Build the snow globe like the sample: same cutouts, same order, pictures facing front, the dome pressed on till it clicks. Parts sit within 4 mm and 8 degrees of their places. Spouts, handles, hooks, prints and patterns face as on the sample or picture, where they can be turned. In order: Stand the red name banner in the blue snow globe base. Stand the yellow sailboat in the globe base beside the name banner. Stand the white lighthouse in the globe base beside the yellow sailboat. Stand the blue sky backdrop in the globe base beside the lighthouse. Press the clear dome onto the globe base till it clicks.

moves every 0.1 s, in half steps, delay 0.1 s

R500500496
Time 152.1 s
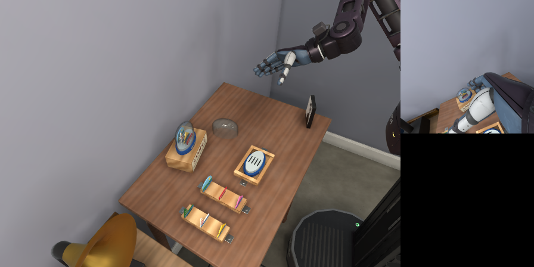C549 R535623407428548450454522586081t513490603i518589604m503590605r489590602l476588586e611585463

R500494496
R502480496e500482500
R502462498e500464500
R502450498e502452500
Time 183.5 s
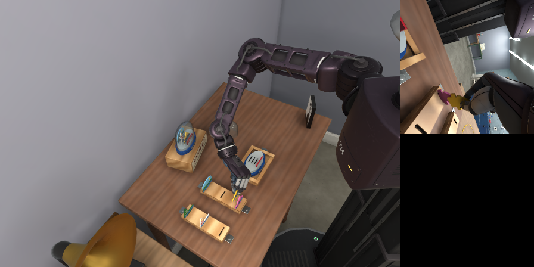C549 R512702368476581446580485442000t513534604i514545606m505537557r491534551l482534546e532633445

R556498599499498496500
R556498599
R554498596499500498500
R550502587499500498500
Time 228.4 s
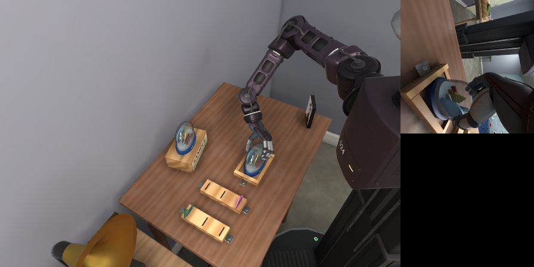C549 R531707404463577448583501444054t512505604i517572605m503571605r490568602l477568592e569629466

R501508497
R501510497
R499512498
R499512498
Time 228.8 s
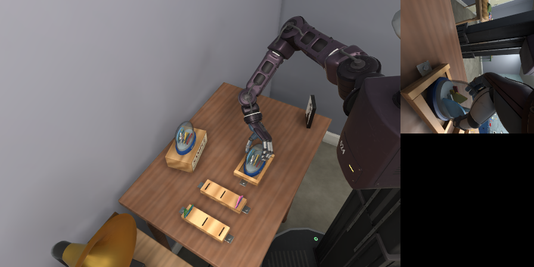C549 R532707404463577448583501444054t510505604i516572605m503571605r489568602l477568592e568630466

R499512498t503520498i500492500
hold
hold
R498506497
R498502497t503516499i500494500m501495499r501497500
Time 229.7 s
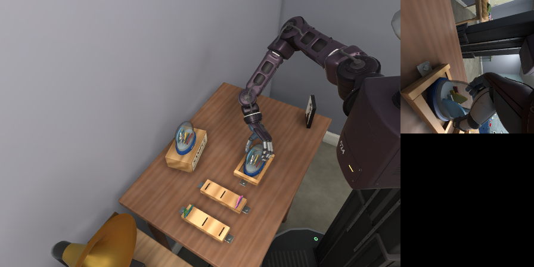C549 R531707404463577447583501444057t511503604i516573605m502572605r490569602l477568592e569630466

Rt501485498i500515499m500517500r500520500l500514496
R501496497t502487499i501514499r500517500l500514495
R501486497t502492499i501509499m501511500
R501472497r500505499l500505498
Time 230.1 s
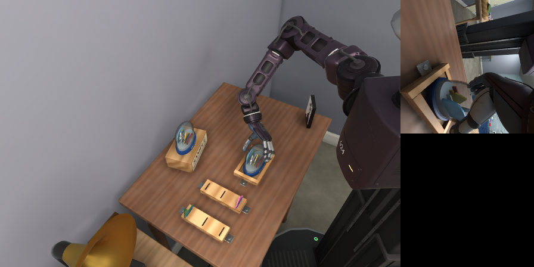C549 R531707404463577447583501444081t511489603i517588604m502588605r489587603l476583588e569629466

R502450499t501501500i501500500l500503498
R507432500500504500500
R521424506500514500500
R537426512500526500500
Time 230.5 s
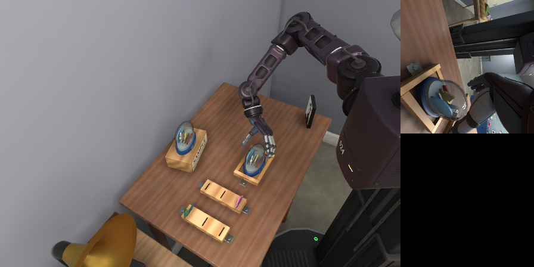C549 R532698404463577448582501443081t512490603i518589604m503590606r489590602l477586587e574626468

R553434518500532500500
R558448519500530500500e622476496
R545466513500522500500e594488493
R526482507499512498500
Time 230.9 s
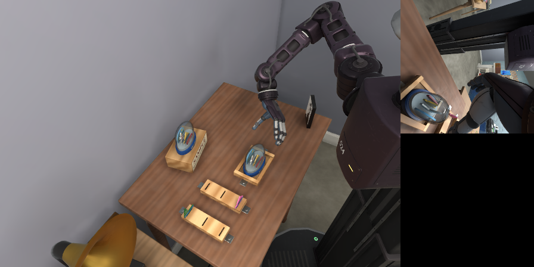C549 R542683408452577458568502427081t513490603i518589604m503590606r489590602l477585587e600620468

hold
hold
R496502498500500500500
hold
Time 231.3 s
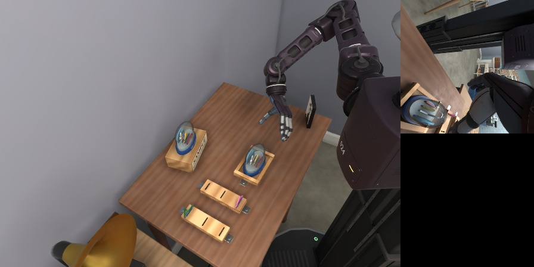C549 R544682409451577459566501424081t513490603i518589604m503590606r489590602l477585587e603620468

hold
hold
hold
hold
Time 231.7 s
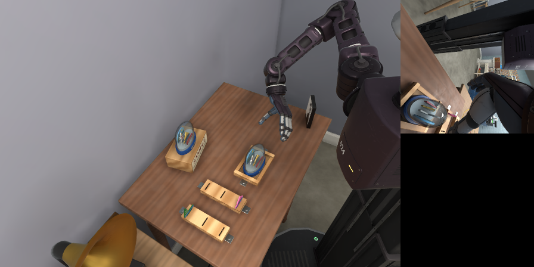C549 R544682409451577459565501424081t513490603i518589604m503590606r489590602l477586587e603620468

hold
hold
hold
hold
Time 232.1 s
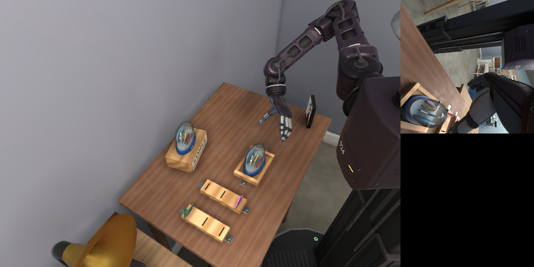C549 R544682409451577459565501424081t513490603i518589604m503590606r489590602l477586587e603620468

hold
hold
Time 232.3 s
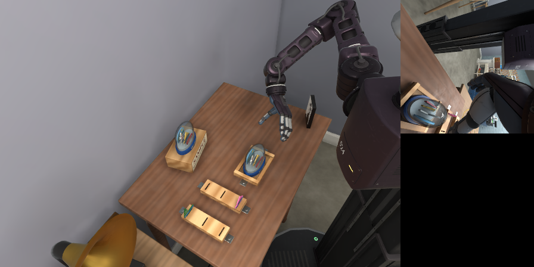C549 R544682409451577459565501424081t513490603i518589604m503590606r489590602l477586587e603620468

hold
hold
hold
hold
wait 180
done
